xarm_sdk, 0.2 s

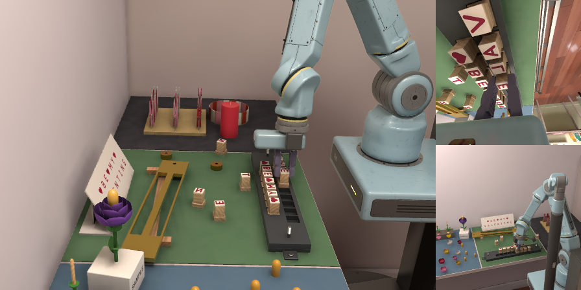R 364 214 52, 1 15 -99, -100 0 -1, 18. Camera 559 1168 540, -4 -91 -41, -100 2 4
arm.set_servo_cartesian([363.9, 214.2, 51.9, -179.7, 8.6, -90.1])
arm.set_gripper_position(212)

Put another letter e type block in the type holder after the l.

arm.set_servo_cartesian([363.8, 214.1, 46.3, -179.7, 8.6, -90.1])
arm.set_gripper_position(98)
